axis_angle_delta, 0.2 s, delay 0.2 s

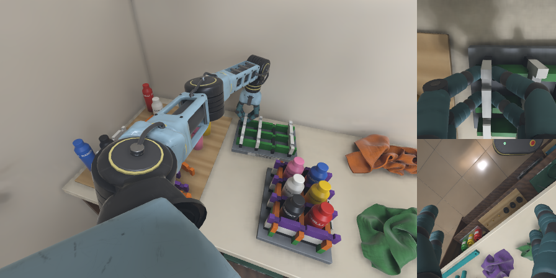R 379 -285 1163, 0 0 -100, 0 100 0, 112, tips 19 -66 131, 19 66 131, -19 66 131, -19 -66 131. L 534 562 948, -3 2 -100, 72 -69 -4, 5, tips 19 10 130, 19 -11 131, -19 -10 131, -19 11 130. Base. Head 62 45. Camera 92 73 1455, 33 62 -71, 88 -47 0

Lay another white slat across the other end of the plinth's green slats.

right position: 0.0 0.0 0.0; rotation: 0.67 0.74 -0.09 0.1
left position: 0.0 0.0 -0.6; rotation: 0.55 -0.30 -0.78 0.1; gripper: 0.0; thumb: 0.0 -0.7 -0.3; index: 0.0 1.3 -0.7; middle: 0.1 1.3 -0.7; ring: 0.1 -1.2 -0.7
base: 0.0 0.0 0.0
